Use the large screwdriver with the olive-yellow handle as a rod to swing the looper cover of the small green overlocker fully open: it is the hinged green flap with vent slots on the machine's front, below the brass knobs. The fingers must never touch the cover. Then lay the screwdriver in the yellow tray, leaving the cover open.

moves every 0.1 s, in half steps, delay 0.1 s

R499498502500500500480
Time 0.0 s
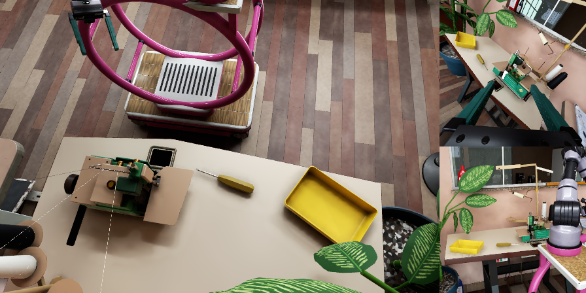C568 R401665393529538412416467458080e425558422

R507502498502498501500
R516508488504496501500
R535520470506494502500
R552532454510490503500
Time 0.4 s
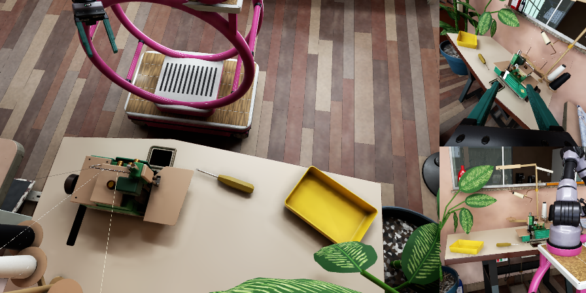C568 R404666391530540413417467456060e427558421

R566538445512486503500
R571540442514486504500
R574542439515486504500
R575542437515486504500
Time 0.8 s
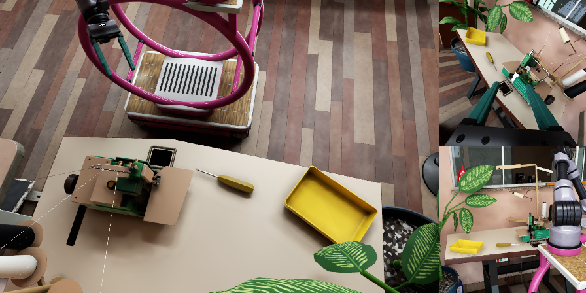C568 R417674379537548421422470445060e437561409

R574542439513486506500
R574540439513486506500
R574538439514486504500
R574538439514486504500
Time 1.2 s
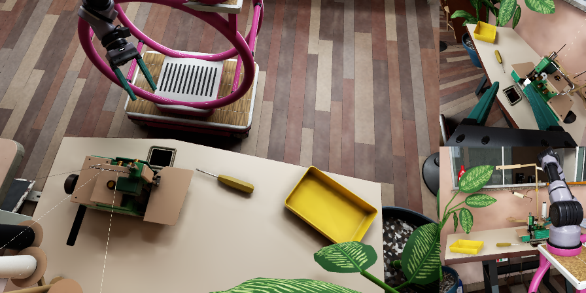C568 R433684365544557430430474434060e453565397

R574538439514486504500
R576538440514486504500
R574538439513486506500
R574538439513486506500
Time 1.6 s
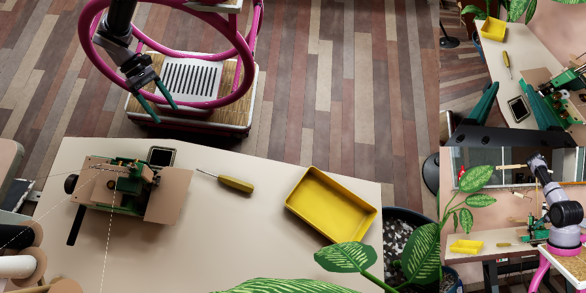C568 R449692352549565442438479424060e471570389

R572540439514486504500
R570540440514486504500
R570542440515486506500
R570544440515486506500
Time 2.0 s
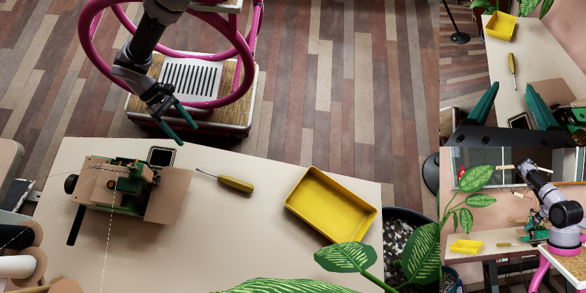C568 R465701338553572454447486416060e487578383

R568546439514486504500
R568548439514486504500e557562480
R563546442513486506500
R561546444513486506500
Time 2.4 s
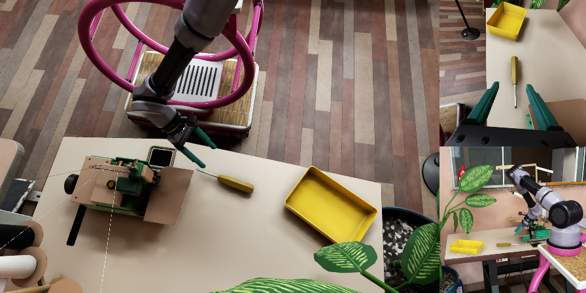C568 R480712325554578469457494410060e500589379

R547538455512490503500
R533526468508492502500
R517512484
R505502495
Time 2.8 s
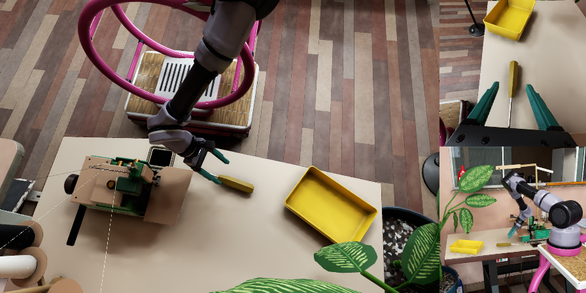C568 R489720316555581479464500407060e506600376

hold
R498496501500500500500
hold
R499498502
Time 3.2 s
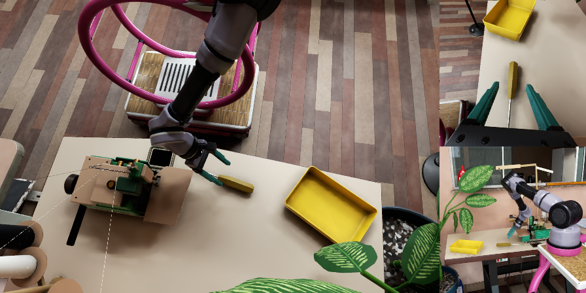C568 R489720316555581479464500407060e507601376

R502504501
R508514500
R516530496
R525546492
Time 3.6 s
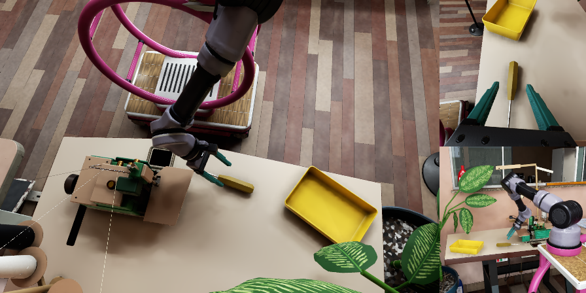C568 R490722315554581479464500407060e507602376

R529556491
R531556492
R525548492
R520536495
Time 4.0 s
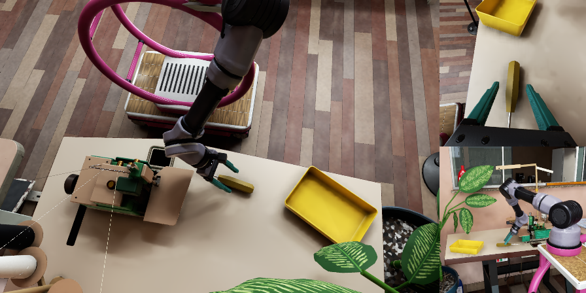C568 R496733313555581479464500407060e510611374

R514524495e513528499
R509512498
R504504501
hold
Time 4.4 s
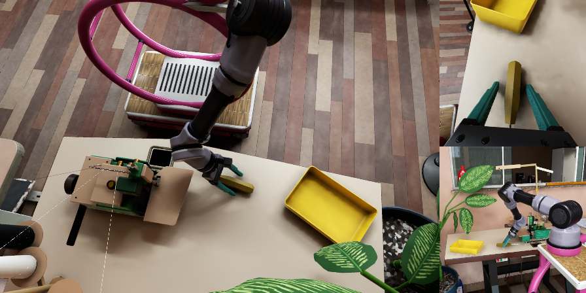C568 R499739312555581479464500407060e512617373

R499498502
R499498502500500500460
R499498502500500500460
R499496502500500500460
R498496501500500500460
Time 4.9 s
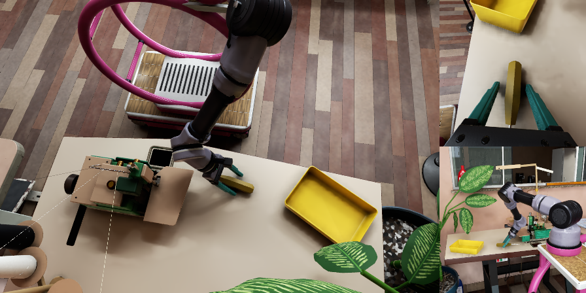C568 R499739312554581479464500407058e512617373

R498496501498500499467
hold
R499496502
hold
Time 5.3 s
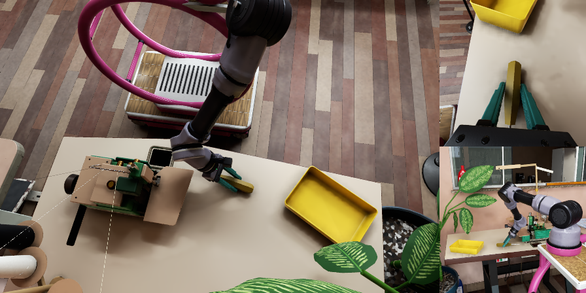C568 R499739312555581479464500407033e512617373

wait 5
R499494502
R497492503
hold
hold
hold
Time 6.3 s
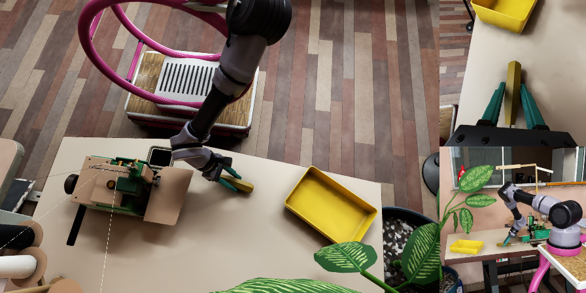C568 R499739312555581479464500407033e512617373

R499488502
R497476503
R495460505
R492450508498498499500
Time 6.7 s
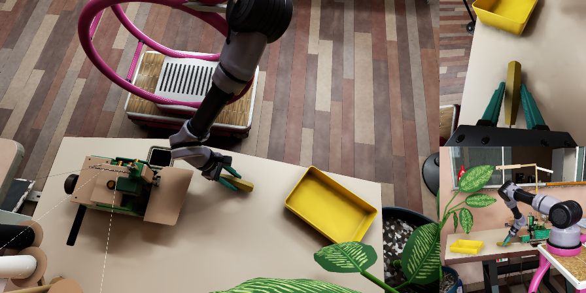C568 R499737312555581479464500407033e512615374

R489450520492494500500
R484456531484490500500
R477462539475486500500
R474466543471484499500
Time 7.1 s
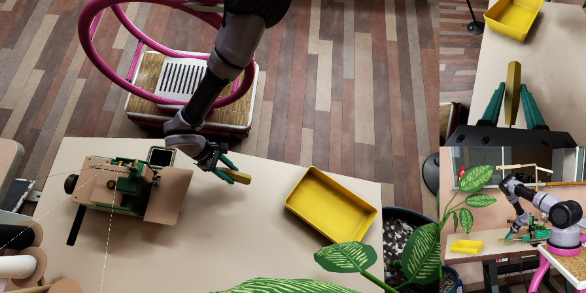C568 R496727317555579474469491405033e511605376

R473468540469482500500
R470466534467482499500
R466466526467482499500
R460466518469482500500
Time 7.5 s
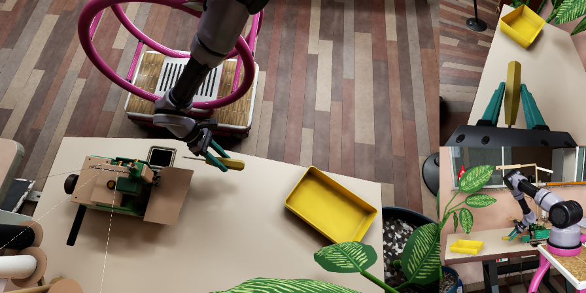C568 R490721324559572464481469407033e503597377

R458468511469480500500e439490494
R453470506468480498500e434496493
R450476501469482498500e425502493
R449480499471484499500e425506494
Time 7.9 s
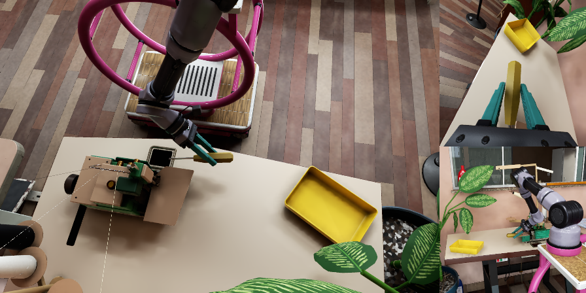C568 R481715326565563457493448415033e491594376

R451488497477488500500
R455496496484492500500
R468502496
R478502496496498499500
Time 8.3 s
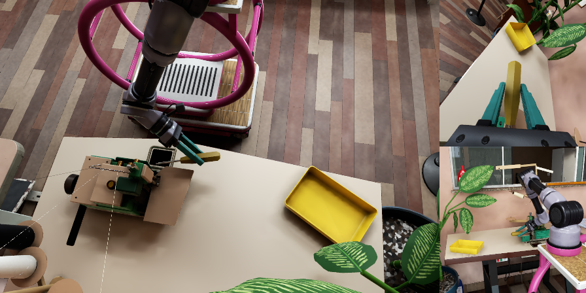C568 R471713325568556453500436423033e477595375

R490502499
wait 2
R499496502
hold
R496498501
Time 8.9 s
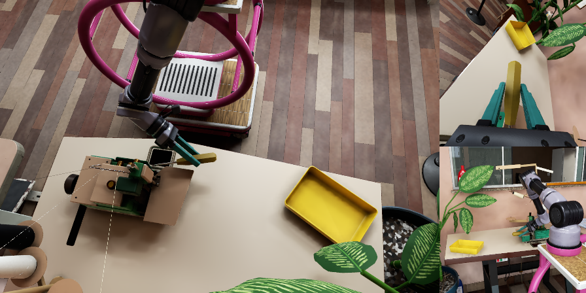C568 R469714325569556453500436423033e474597374

R489500501
R481500503
R474502503
R470502504
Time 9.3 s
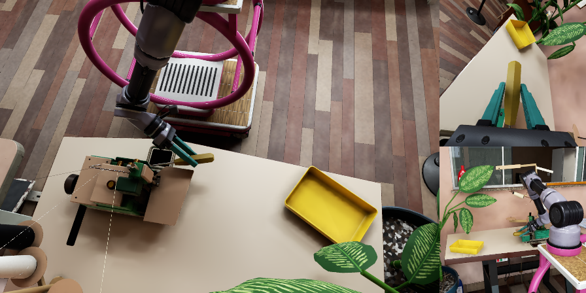C568 R467715325569556453500436423033e473597374

R467500506
R469498508
R472500513
R484500523
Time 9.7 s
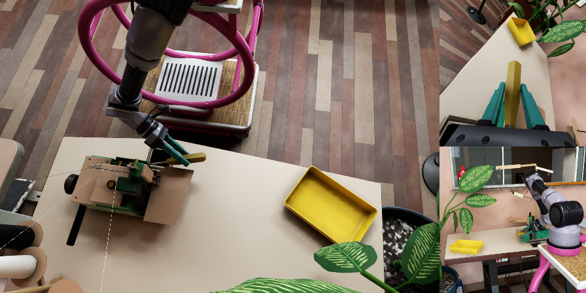C568 R461715325569556453500436423033e468599374

R490502530
R500504539
R505508543
R507516543
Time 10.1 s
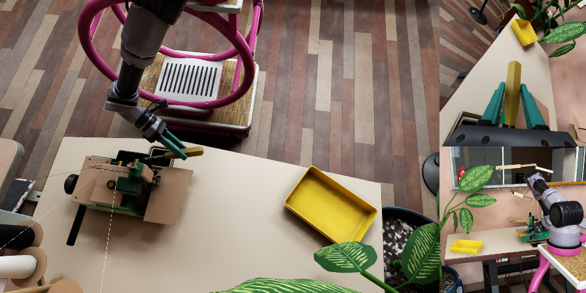C568 R459717331569556453500436423033e465599375

R504522540
R503528536
R502530530
R503530521
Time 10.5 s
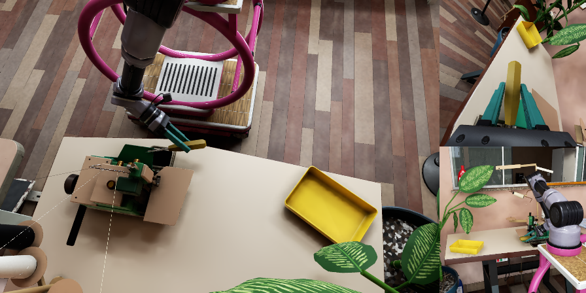C568 R460722340569555453500436423033e462601375

R502526515
R501518511
R500510506
R499502504
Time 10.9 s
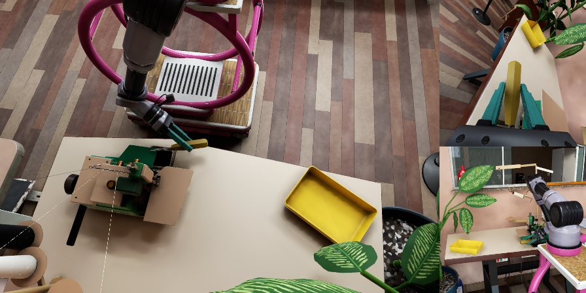C568 R461728342569555453500436423033e460605373

hold
hold
hold
R501486502
R508476502
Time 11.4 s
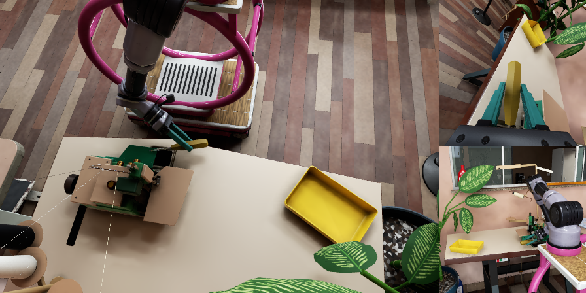C568 R461728343569556453500436423033e460606373

R523464500502500501500
R541462494504502501500
R565466480508504500500e579466500
R584476473510504501500e599476500
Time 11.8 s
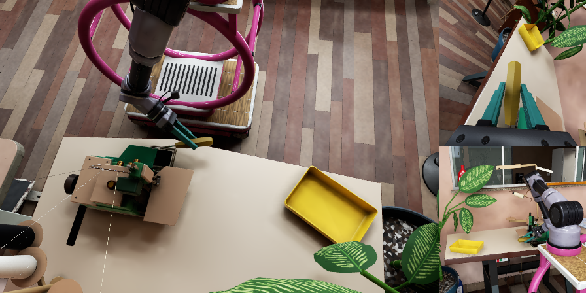C568 R467722342568557454499437422033e466599374

R598482466512506501500e609478504
R599484464512508501500
R602482461512508501500
R600482460515508500500
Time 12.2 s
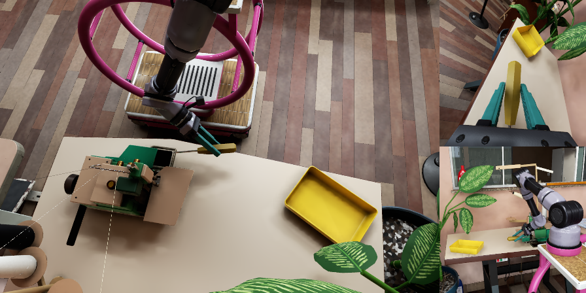C568 R487718334565562456496445417033e487594375

R600482460515508500500
R596480459514508502500
R596480457514508502500
R596482457516508502500
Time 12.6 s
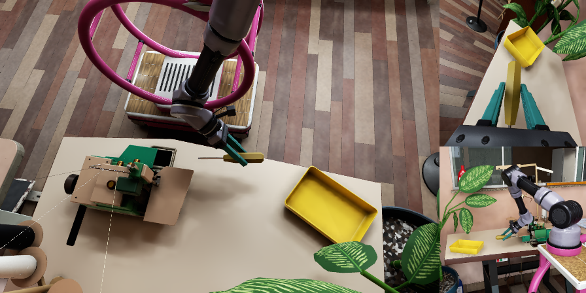C568 R509715325563567460492454411033e508590380

R597484455516508502500
R597484453514508502500
R595488453515508500500
R595494453515508500500
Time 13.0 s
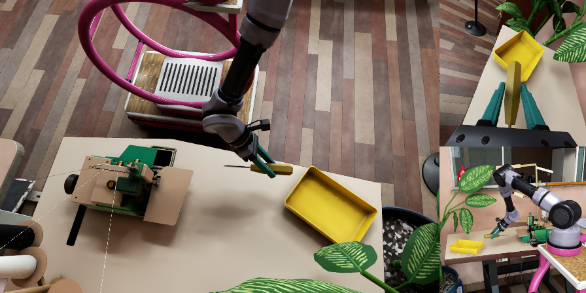C568 R529713314560572464487465407033e523590386

R593500452514508502500
R595504453514508502500e551542511
R595510453514508502500
R595514453512508501500
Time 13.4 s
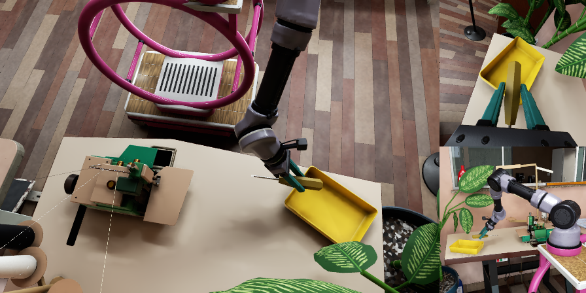C568 R550714304557576470482476405033e534595389

R593518452511508499500
R593520454511508499500
R588522457510506501500
R583520462510506501500
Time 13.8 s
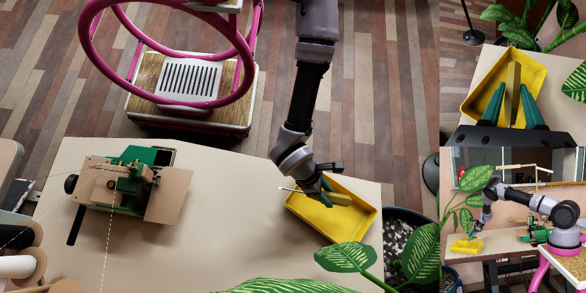C568 R570719294556579474478484404033e540609389

R560514470506506500500
R538508481504504499500
R517500490
hold
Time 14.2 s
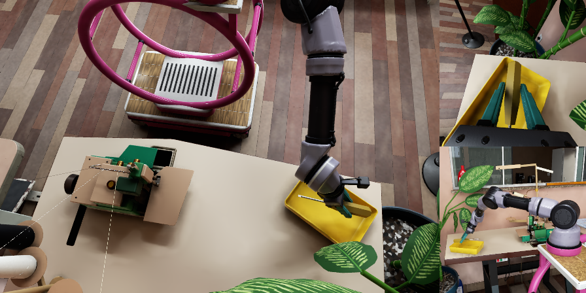C568 R581722288554581477475489404033e543621387

hold
R497496503
hold
hold
R498504501
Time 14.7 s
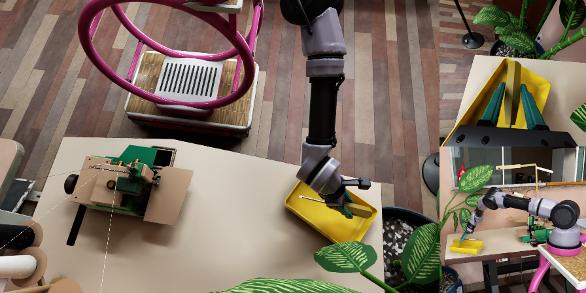C568 R582722288554581477475489404033e542622387

R498514501
R497530503
R499540504e497540495
R499542502
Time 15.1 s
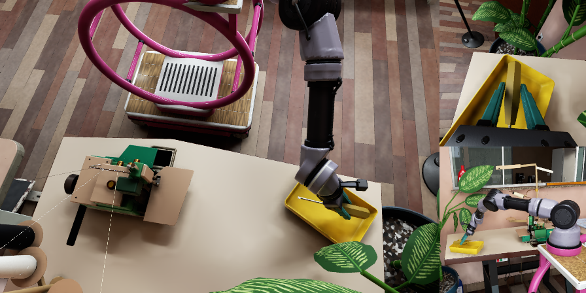C568 R582728288554581477475489404033e542625386

R499540504
R498530501
R497522503
R498510501
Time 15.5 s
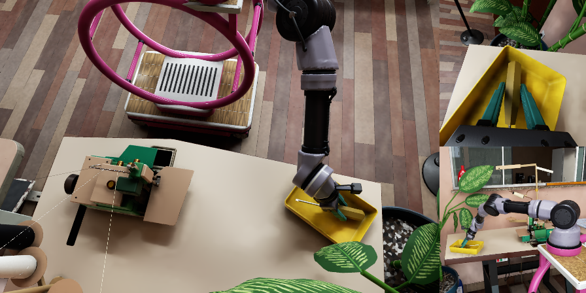C568 R582736288554581477475489404033e541633386

R499506502500498500519
hold
R498498501500500500500
R499494502
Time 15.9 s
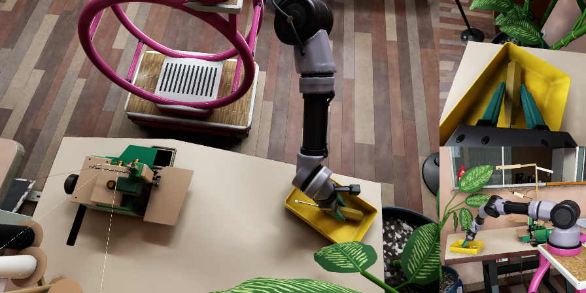C568 R582738288554581477476489404033e540635385

hold
hold
hold
hold
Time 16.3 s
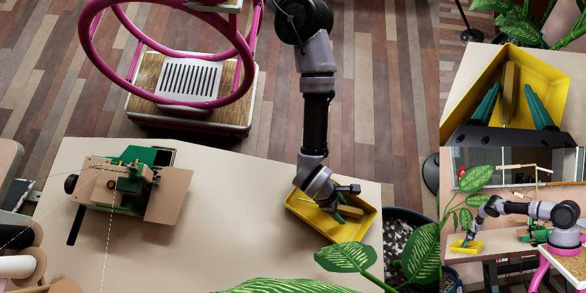C568 R582738288554581477475489404052e540635385

R495486503
R495476505500500500528
R492458506
R490446508
R481430507
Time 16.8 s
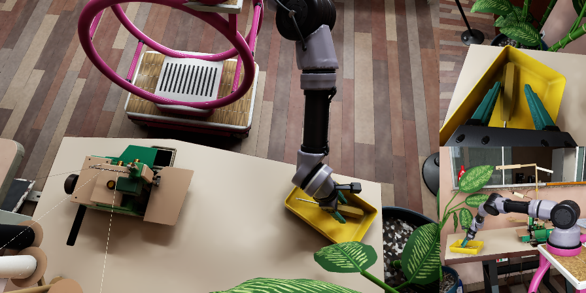C568 R581734288554581477475489404052e541631386

R477424510
R474422514e507436514
R476428514
R478442511
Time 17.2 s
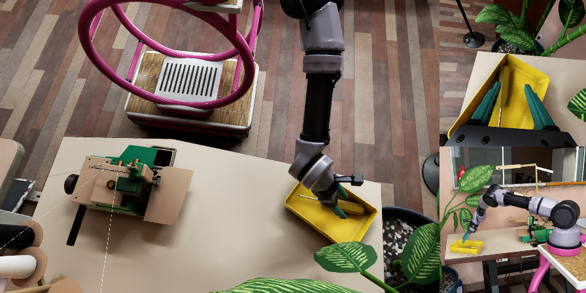C568 R578721290554581477475489404052e542617388

R484460506
R492480506
hold
hold
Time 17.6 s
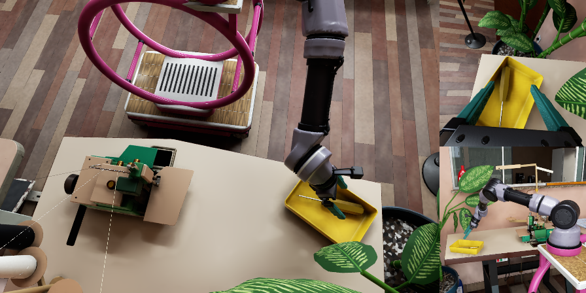C568 R574711291554581477475489404080e542609390

hold
hold
hold
hold
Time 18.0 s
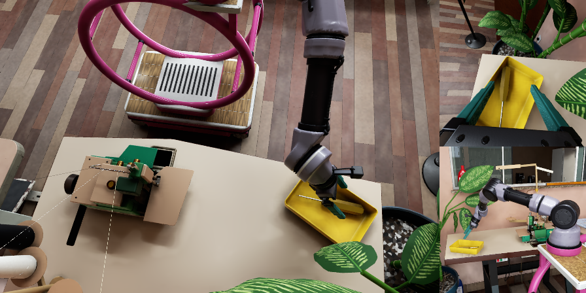C568 R574711291554581477475489404080e542609390

hold
hold
hold
hold
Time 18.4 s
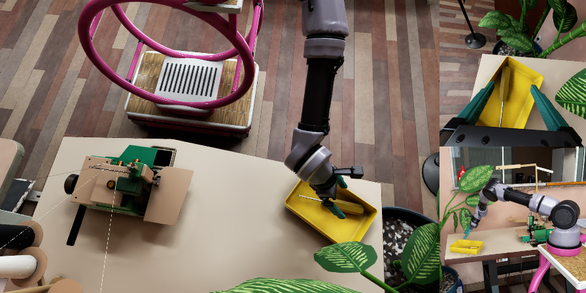C568 R574711291554581477475489404080e542609390

done
